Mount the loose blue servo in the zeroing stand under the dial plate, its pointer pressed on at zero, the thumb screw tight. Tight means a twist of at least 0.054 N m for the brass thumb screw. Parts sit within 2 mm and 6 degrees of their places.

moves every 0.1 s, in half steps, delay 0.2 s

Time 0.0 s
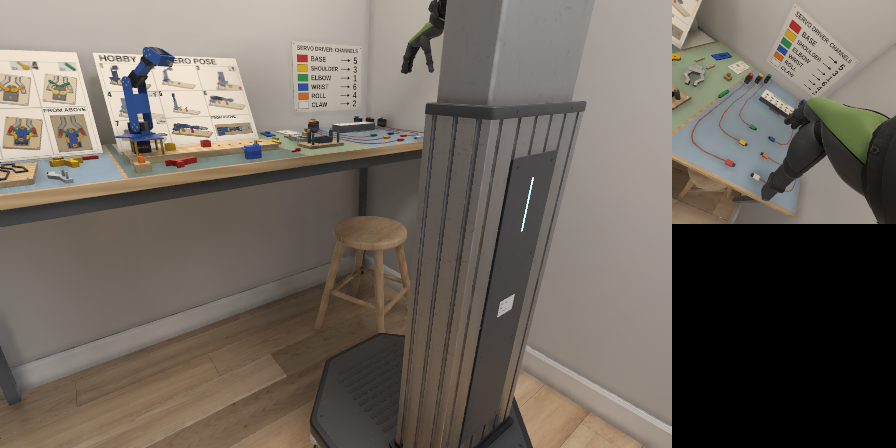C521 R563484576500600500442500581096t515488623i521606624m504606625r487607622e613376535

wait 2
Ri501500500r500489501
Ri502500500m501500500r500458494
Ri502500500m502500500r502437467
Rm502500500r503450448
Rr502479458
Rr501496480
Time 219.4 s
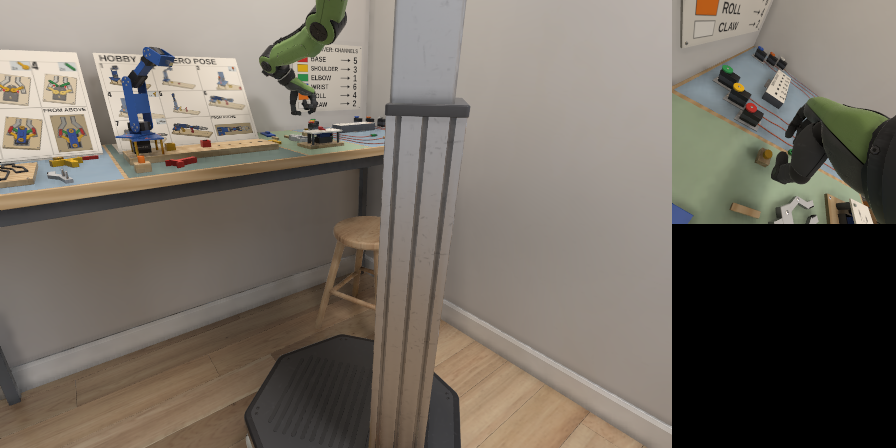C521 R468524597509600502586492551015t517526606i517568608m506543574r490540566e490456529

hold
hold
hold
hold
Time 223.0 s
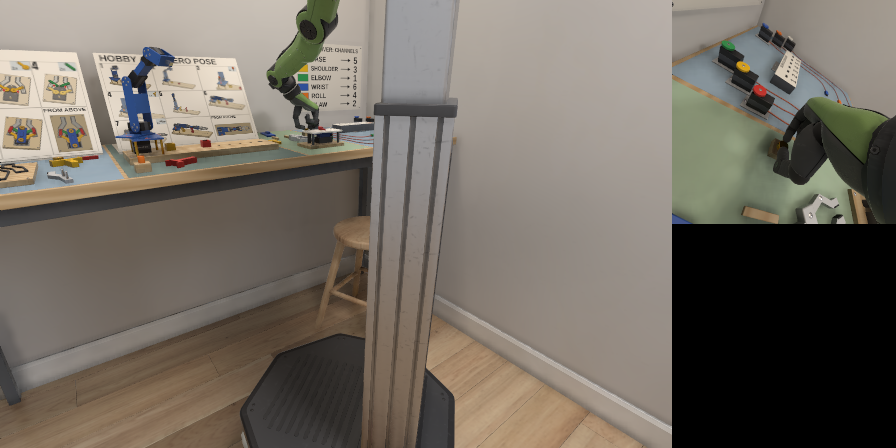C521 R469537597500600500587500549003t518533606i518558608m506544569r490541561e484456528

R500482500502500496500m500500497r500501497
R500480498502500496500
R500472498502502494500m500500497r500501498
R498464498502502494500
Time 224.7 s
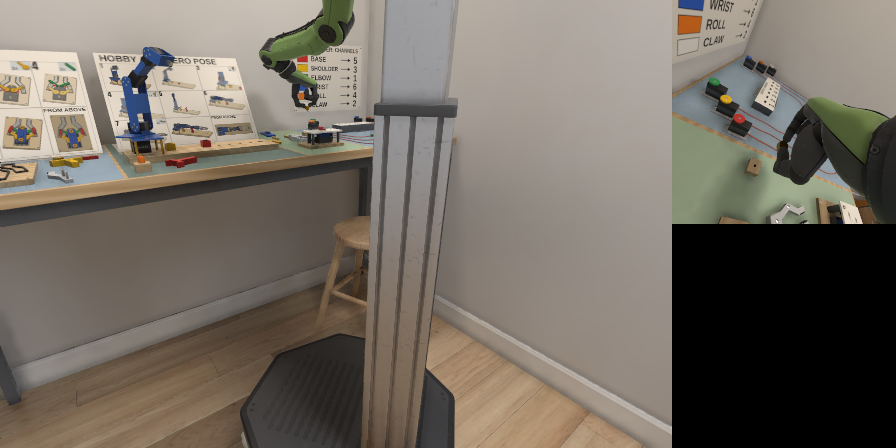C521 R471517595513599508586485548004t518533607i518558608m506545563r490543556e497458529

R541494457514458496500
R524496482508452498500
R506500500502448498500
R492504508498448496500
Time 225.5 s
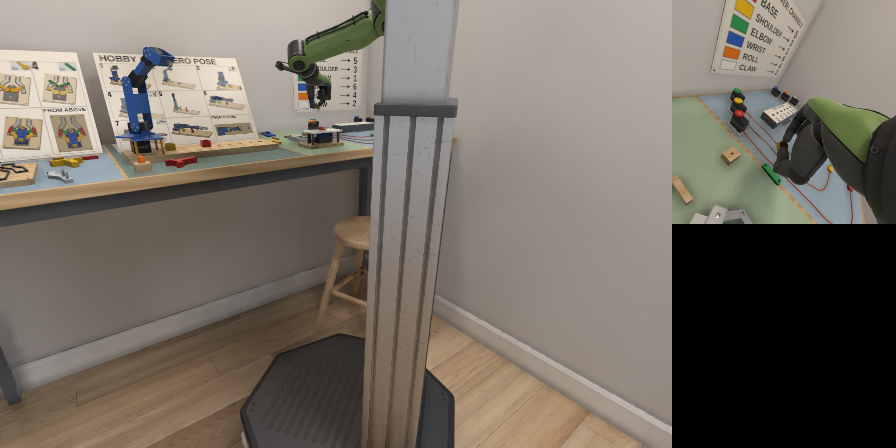C521 R481516586505596528547473584004t518533607i518558608m506545563r490543556e533450528

R476506494494448494500
R476506492494448494500
R476506490494448492500
R476508486494448492500
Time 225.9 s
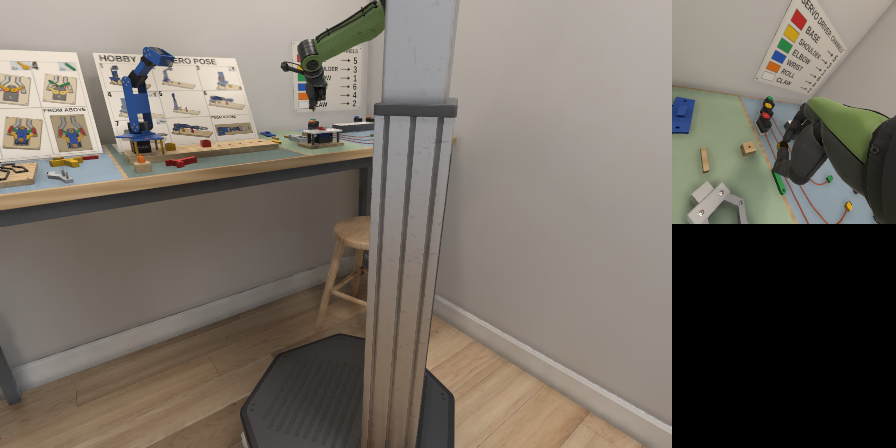C521 R476517586499597525511476596004t518533607i518558608m506545563r490543556e538442532

R476508480492448492500
R478508476492448492500
R479506472492448492500
R483506468492448492500
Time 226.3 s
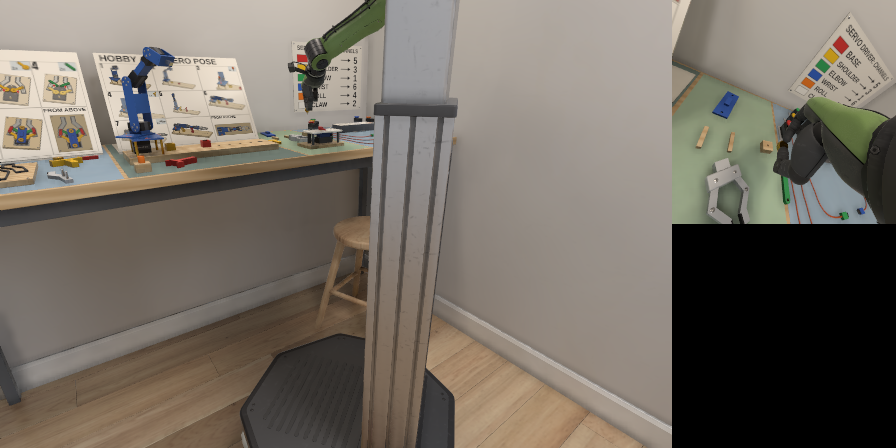C521 R471518583496598519474481595004t518533607i518558608m506545563r490543556e539434535

R485506464492448494500
R487506460490448494500
R489504456490448494500
R491504452490448494500
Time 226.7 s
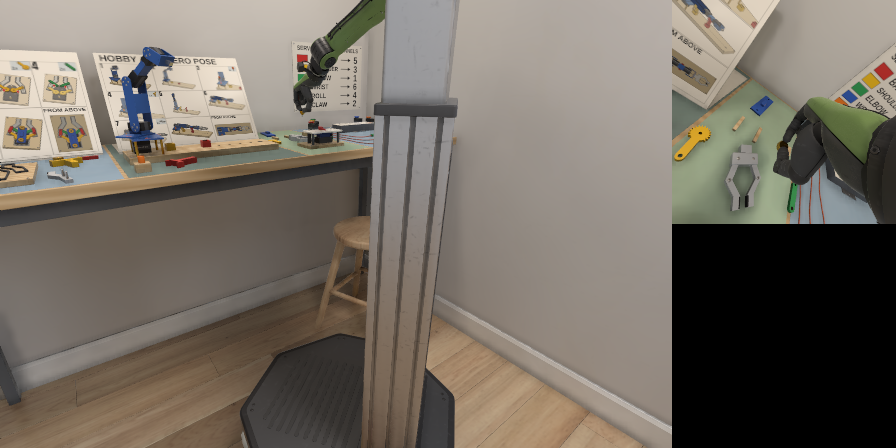C521 R467520576496599512440488579004t518533607i518558608m506545563r490543556e539427538

R495504448490448494500
R499502446488448496500
R503500442486448496500
R507500440486448496500
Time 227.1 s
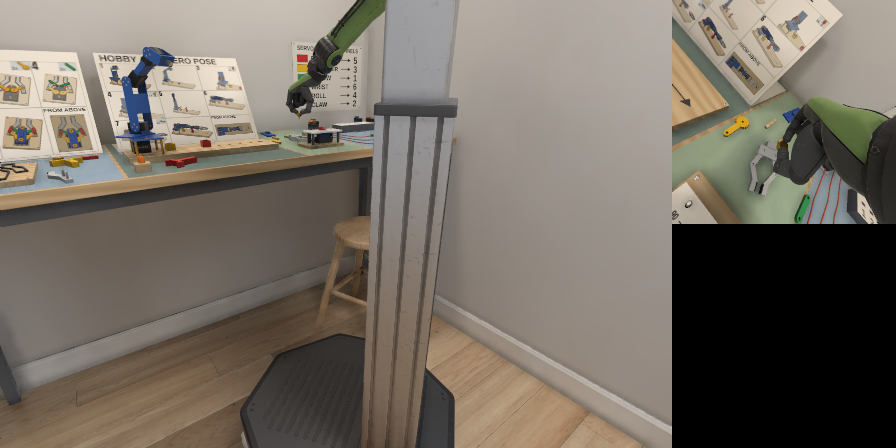C521 R466521566497600504415495552004t518533606i518558608m506545563r490543556e537420542

R511498438484450498500
R515494436482450500500
R517492436482452500500
R517492446486458500500
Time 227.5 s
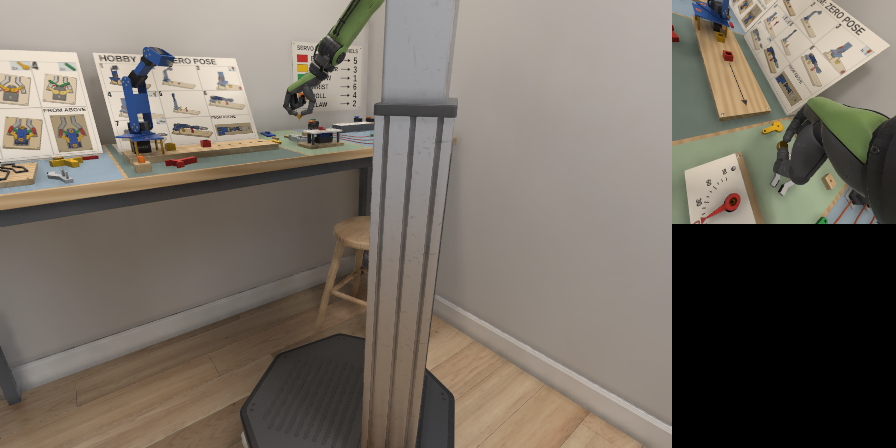C521 R467521554500600494402501518004t518533606i518558608m506545563r490543556e533414544

R515492460488468500500
R510494478
R504498492496494498500
R500498498
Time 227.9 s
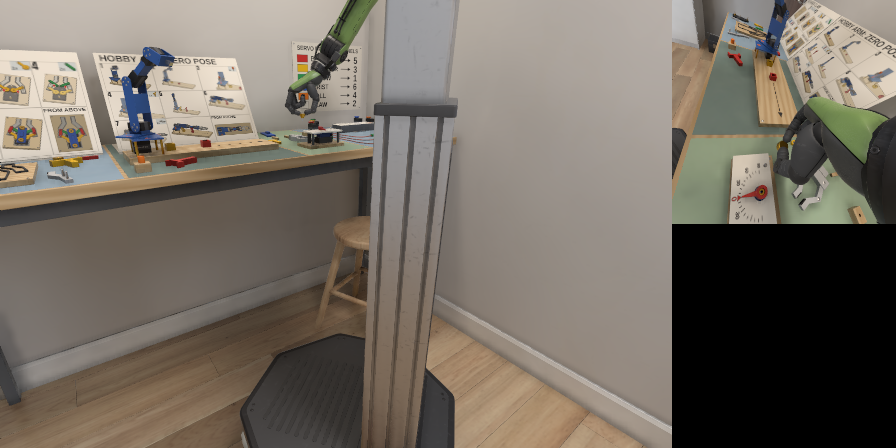C521 R470519542502599484401500488004t518533606i518558608m506545563r490543556e529410547

Rt498503497r499501499
B500500499
B500500489
B500500474
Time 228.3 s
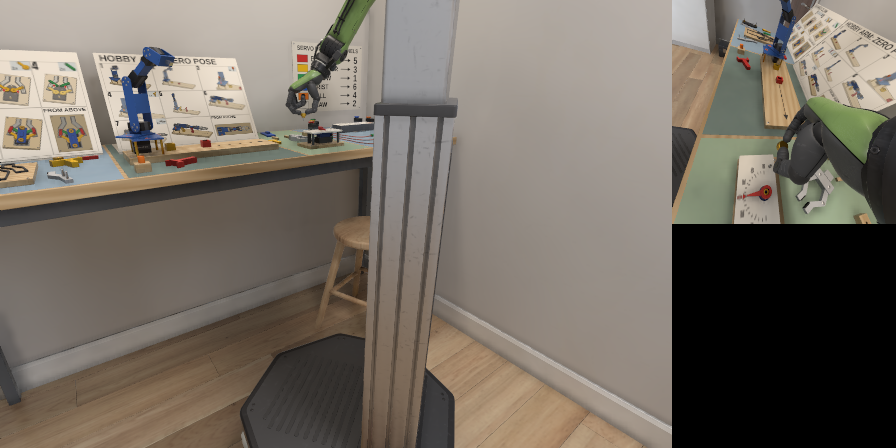C521 R471519541504598483401501485004t518533606i518558608m506545563r490543556e528409547

R502500500 B500500461
R504500500500502502500 B500500461
B500500475
hold
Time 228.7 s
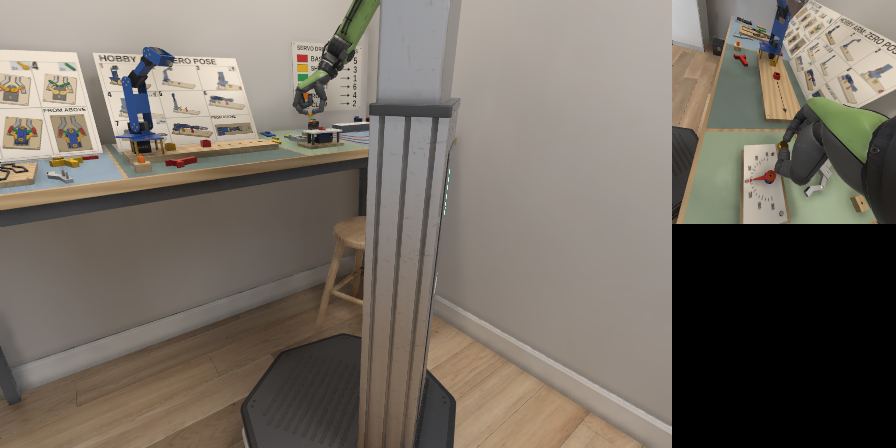C521 R478519543503598482400501491004t516533606i518559609m506545563r489544555e535409546

hold
hold
hold
hold
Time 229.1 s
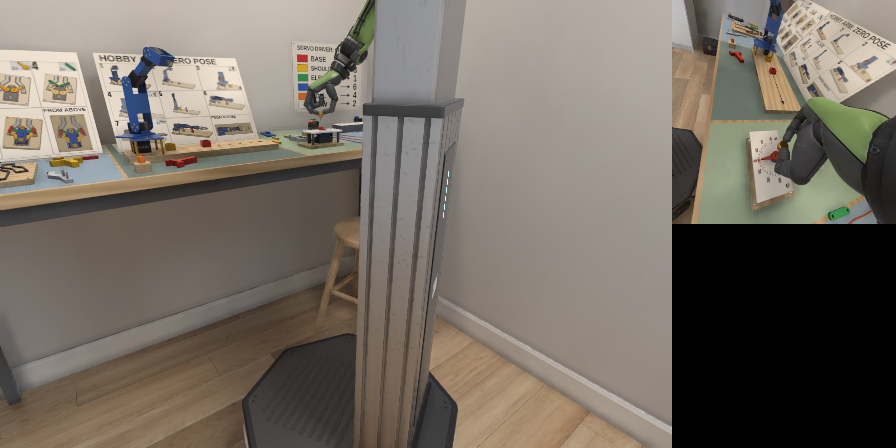C521 R484519544501598482400500497004t516533606i518559609m506545563r489543555e542410544

R502500500t500503498
R500502500500508496500
R500504502499516492500
R500508504499522488500
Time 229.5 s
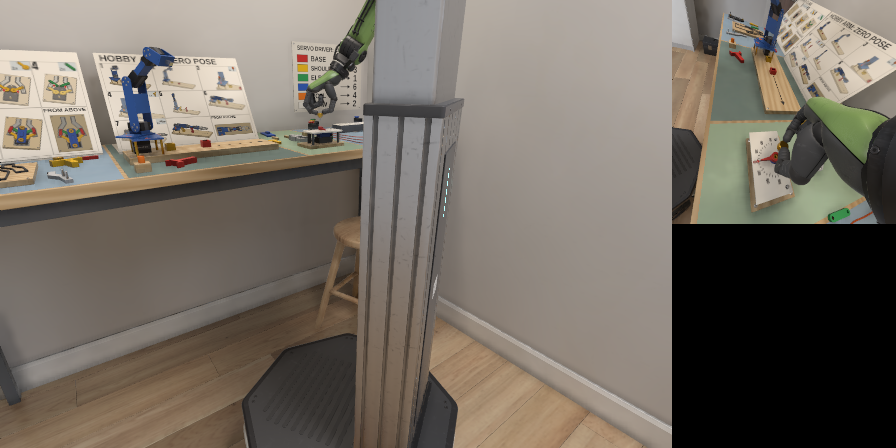C521 R484519544501598482400500496004t516533606i518559609m506545563r489543555e542410544

R502510504500528486500
R500512500506532485500
R500510498511530489500
R502510498512522499500
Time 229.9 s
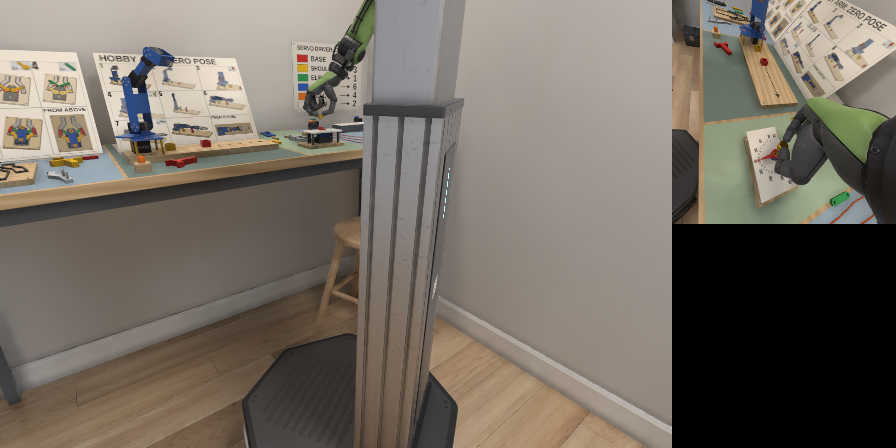C521 R484521545506598481401508511004t516533606i518559609m506545563r489543555e541409544

R504512498513512508500
R506512497509506511500
R504508498505502509500
R500506498505500505500
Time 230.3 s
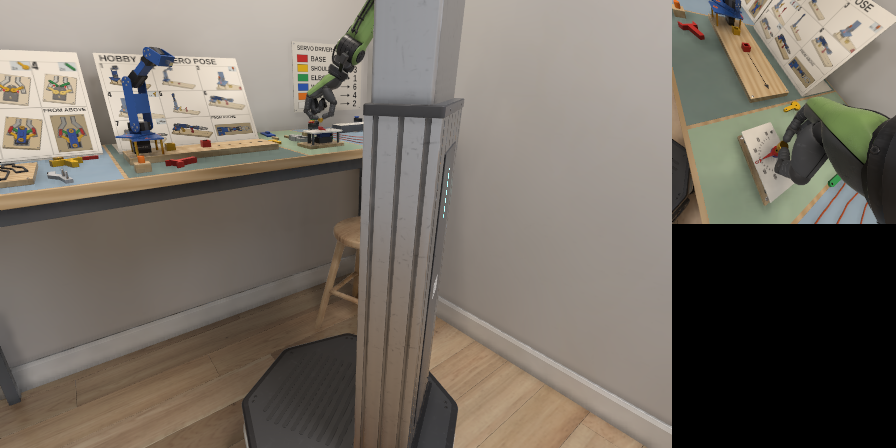C521 R484523545505599488404509528004t516533606i518559609m506545563r489544555e546413541

R498504498502502504500
R500506498500506502500
R502506500500512502500
R502506502498520500500
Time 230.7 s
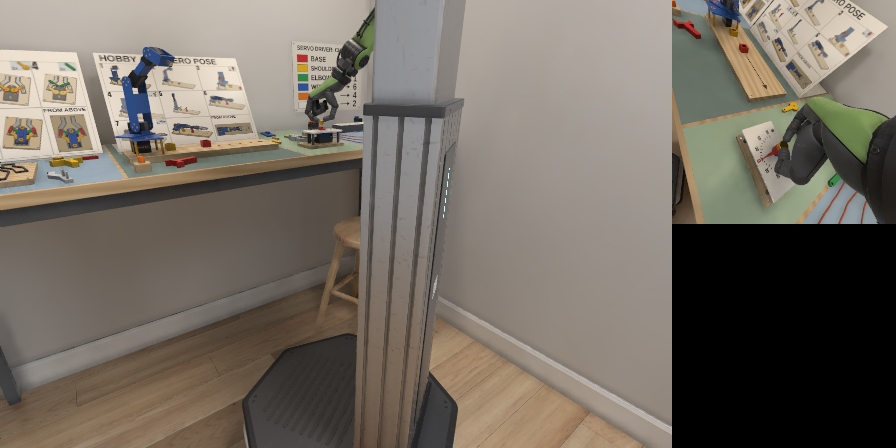C521 R485525544500600491404503529004t516533606i518559609m506545563r489544555e551418537

R502506502496530499500t501502499
R502508502496538497500
R504508500496544497500
R506506499498548498500
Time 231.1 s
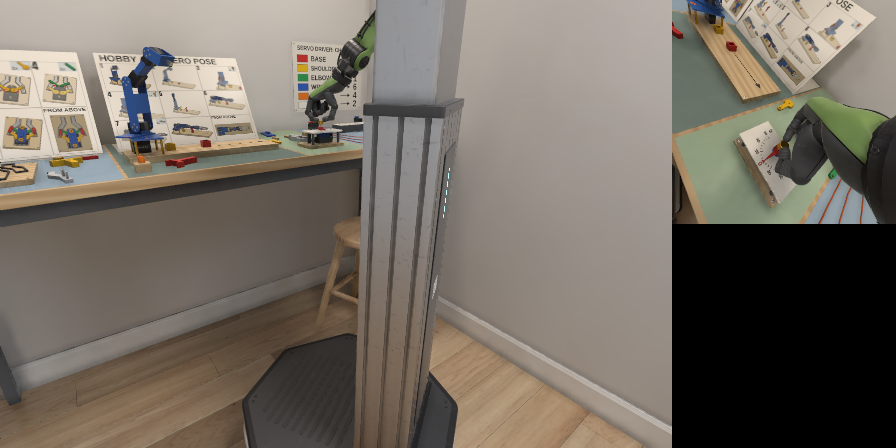C521 R484525545499599490409503542003t516534605i518560608m506545563r489544555e553420535

R506504497498546498500
R504502498498530500500
hold
R502504500500504500500
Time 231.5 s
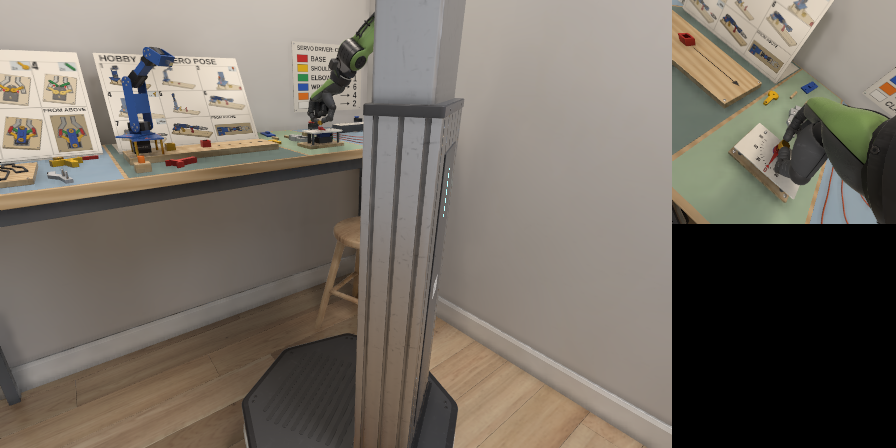C521 R485525545496599488427505568004t517533606i518559608m506545563r489544555e556424532

hold
hold
R501502496506524497500
R499502494511548495500
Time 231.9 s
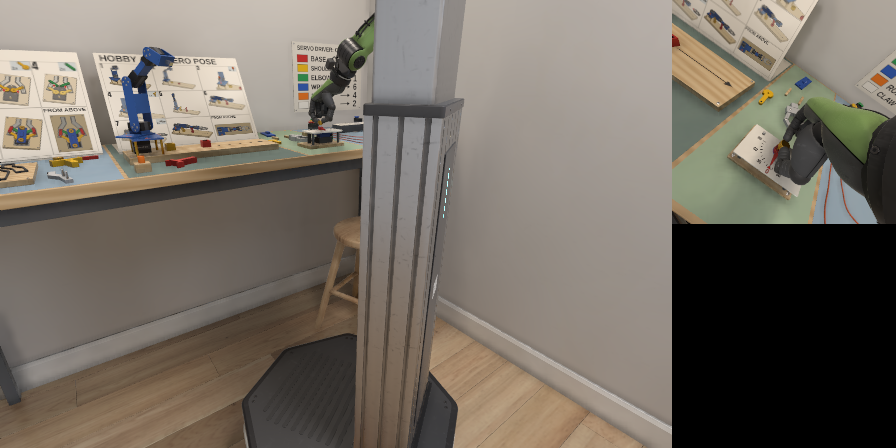C521 R485525545495599488431506572004t517533606i518559608m506545563r489544555e557425531

R501502494509558495500
R501504494504554498500
R500504498502536500500
R500504500500516500500
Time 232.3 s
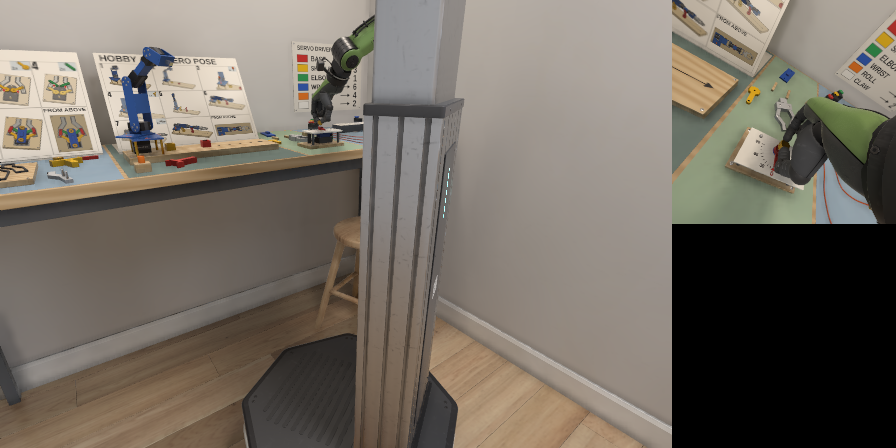C521 R485525544496600494452503587004t517533606i518559608m506545563r489544555e560434523

hold
hold
R500504502502524498500
R500506502501546496500
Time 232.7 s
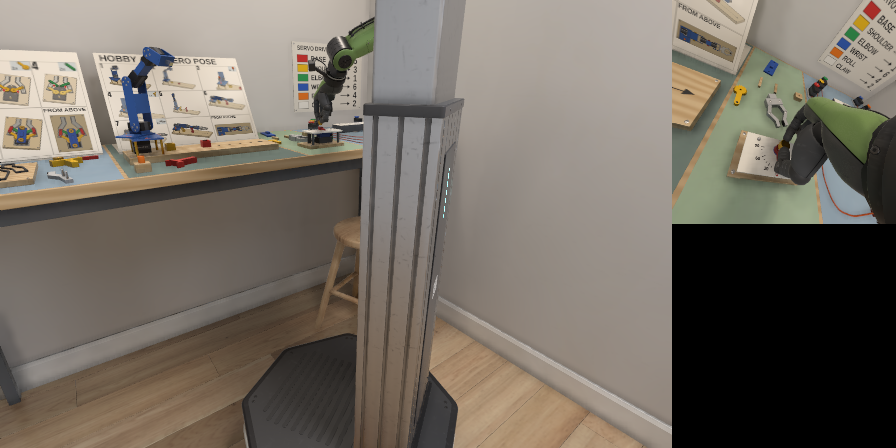C521 R485525544495600495466503594004t517533606i518559608m506545563r489544555e560440519

R500506500500558496500
R500504500498554498500
R500504502498536498500
R500504504500516498500
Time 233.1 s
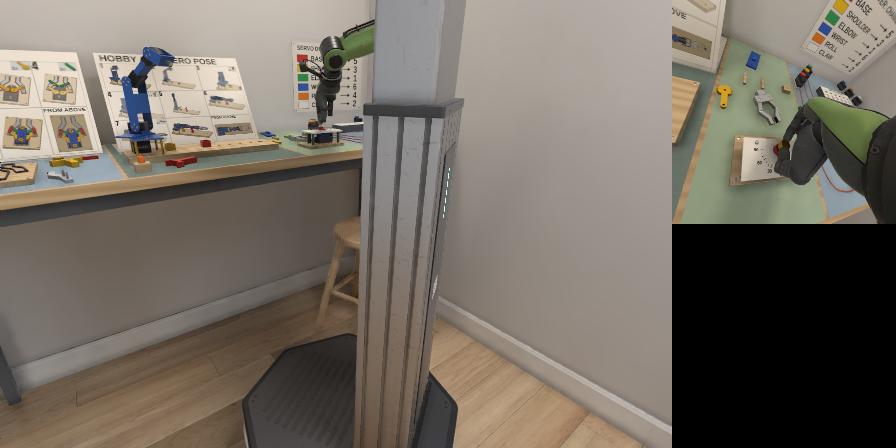C521 R485526544495600497491503600004t517533606i518559608m506545563r489544555e558449513

hold
hold
R502498504
R502492504502500500500
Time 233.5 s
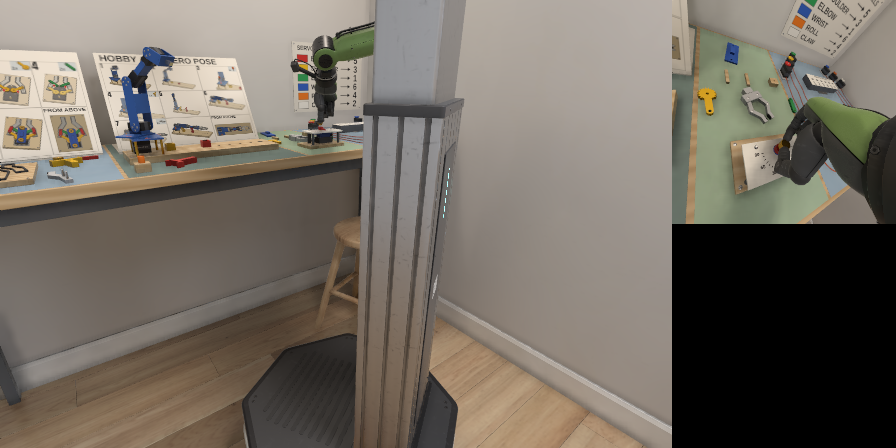C521 R485526544495600497507503600004t517533605i518559608m506545563r489544555e556454510

R500484502
R500478500504500501500
R500476498
R500480498504500500500
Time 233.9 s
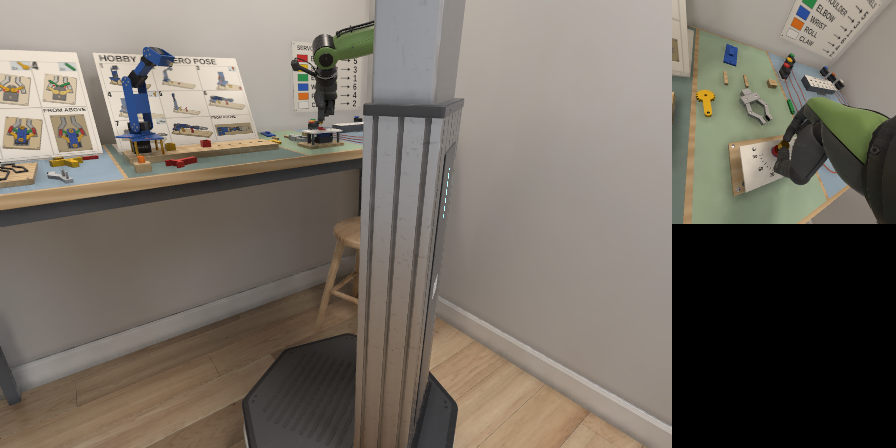C521 R485524544496600498507502600004t517533606i518559608m506545563r489544555e556453511

R500488500
hold
hold
hold
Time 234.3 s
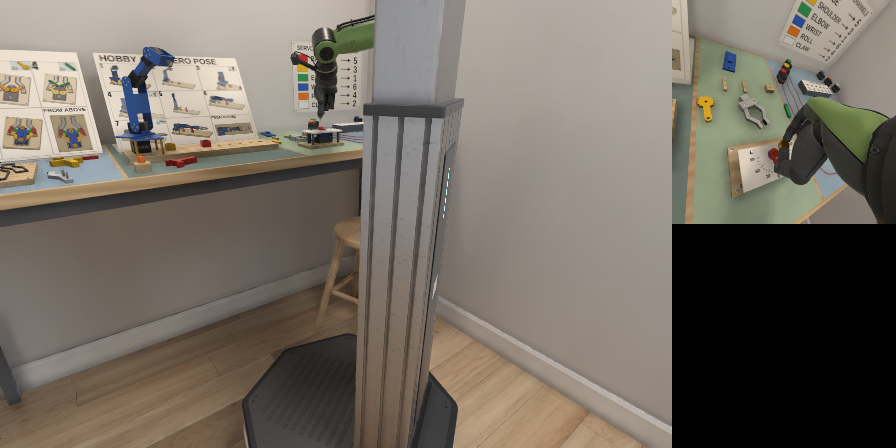C521 R485520544495600500507500600004t517533606i518559608m506545563r489544555e557450513

R500500500500492500500
R498500502500482500500
R498502502500472500500
R500502502500466500500
R500502502500464498500
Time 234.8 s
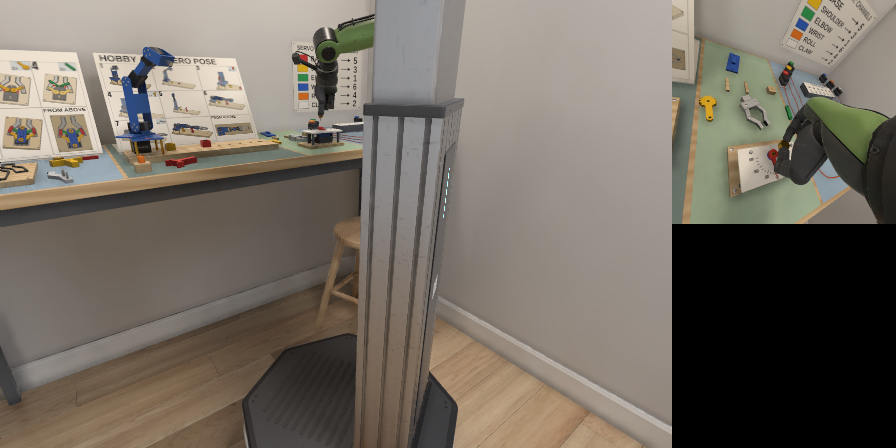C521 R485520544495600500502500600004t517533606i518559608m506545563r489544555e558448515

R500502500500464498500
R498502500498464498500
R498502500498462498500
R500502500498462496500
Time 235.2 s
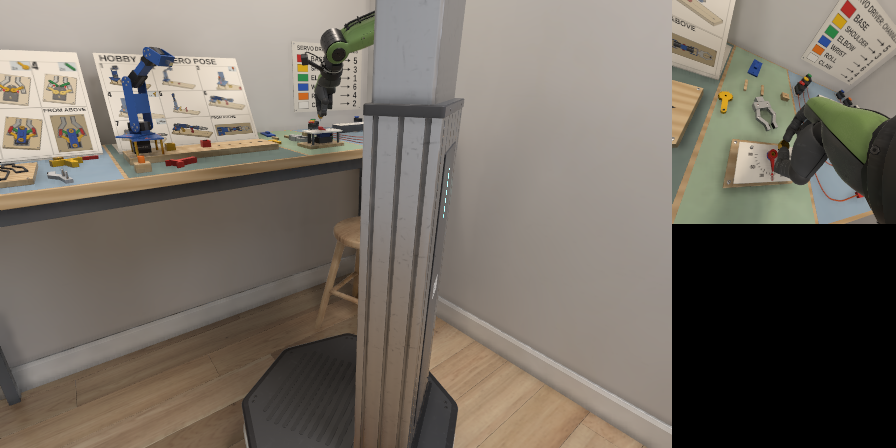C521 R485521545497600499477500597004t517533606i518559608m506545563r489544555e559439521

R500502498498462496500
R498500498497464494500
R498500500499464494500
R498502500499464494500
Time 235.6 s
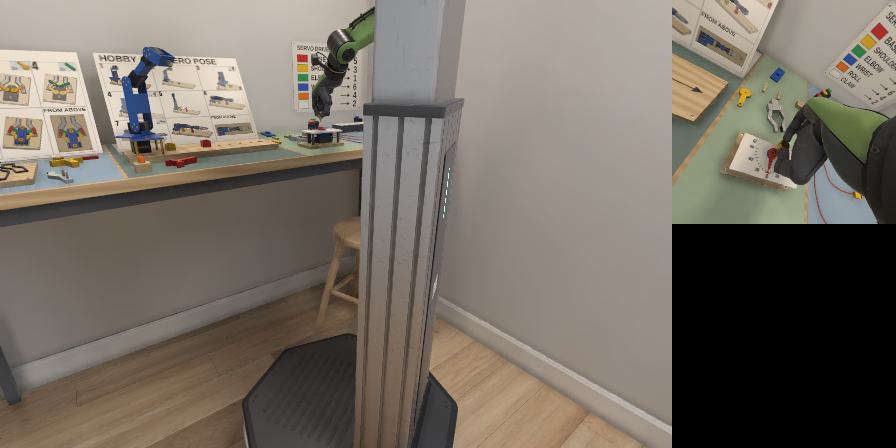C521 R485521545499600497452503588004t517533606i518559608m506545563r489544555e558429528

R498502500497464494500
R498500498497464494500
R498502500499462494500
R496502500499462494500
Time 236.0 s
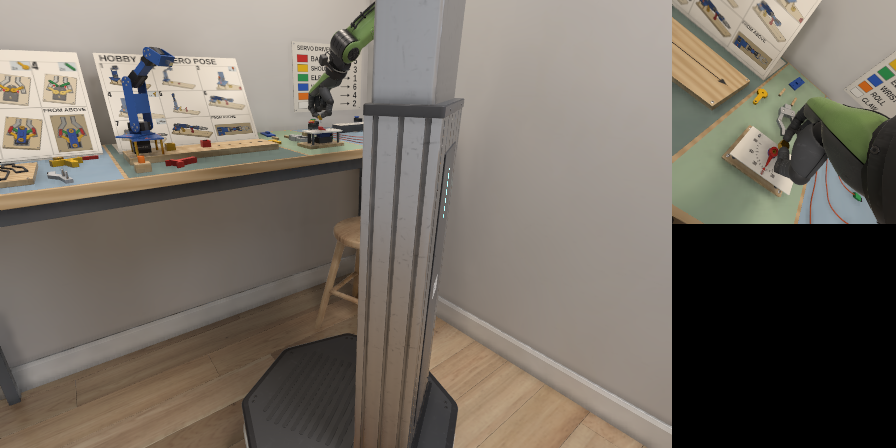C521 R484521545504600496431506572004t517533606i518559608m506545563r489544555e554422534

R498502500498464496500
R498502498496464497500
R498502498496464499500
R498502500496464500500
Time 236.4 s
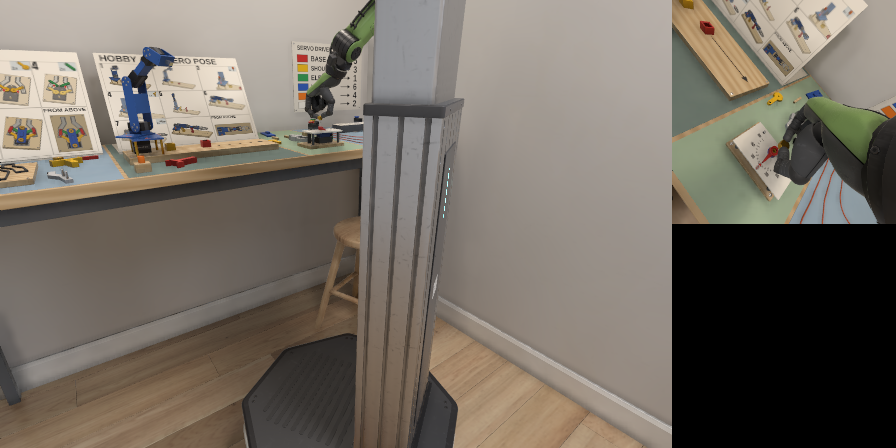C521 R484522545509600497415509551004t517533606i518559608m506545563r489544555e549416539

R500502500496464502500
R500502498495464507500
R500502500495466511500
R502502500498466514500
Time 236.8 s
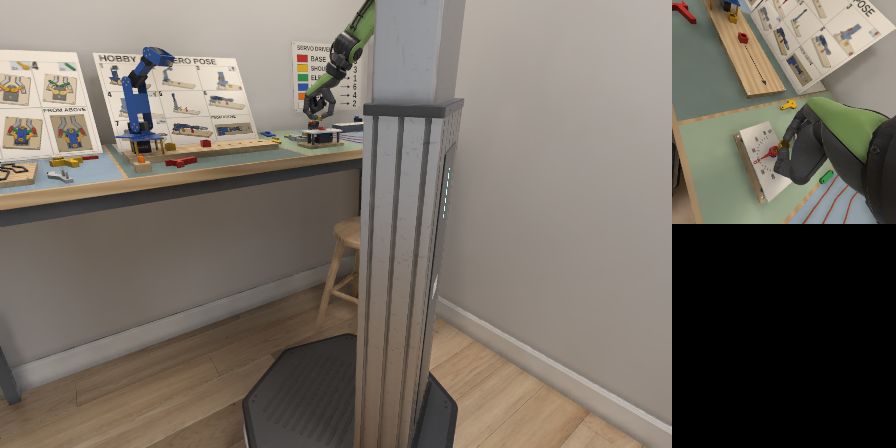C521 R484522545510599497404510527004t517533606i518559608m506545563r489544555e545412542

R504502500500470516500
R504506500504482514500
R504510498507496511500
R502510498507502507500
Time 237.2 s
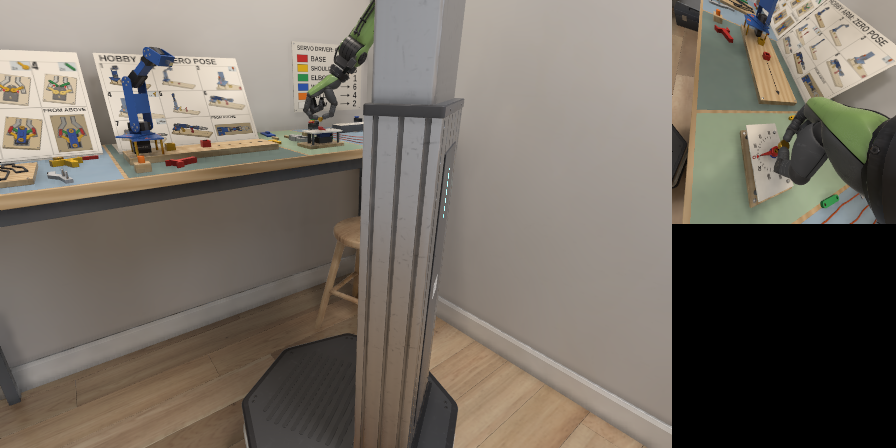C521 R484523545501600497400501503004t517533606i518559608m506545563r489544555e547414540

R502508498505502505500
R500506500504502503500
R498506500502504502500
R500506498500508502500
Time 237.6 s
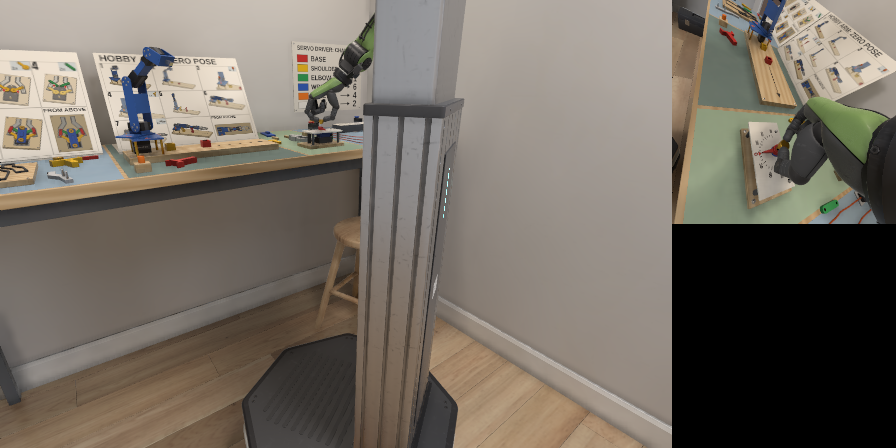C521 R485524545495600501400495502004t517533606i518559608m506545563r489544555e552419536

R500504498498512500500
R500504500496518497500
R498504502495526495500
R498504502495536493500
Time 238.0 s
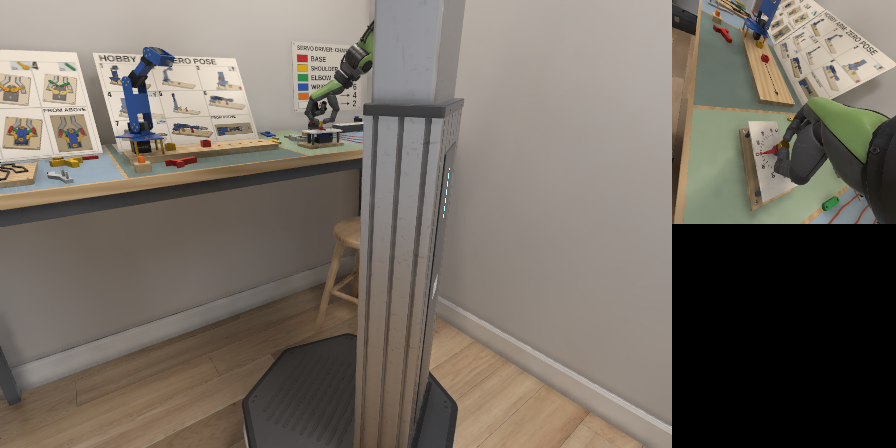C521 R484526544494600502400494507004t517533606i518559608m506545563r489544555e554421534

R500504500495544493500
R502502500497548492500
R502502500499546494500
R502502500500532496500
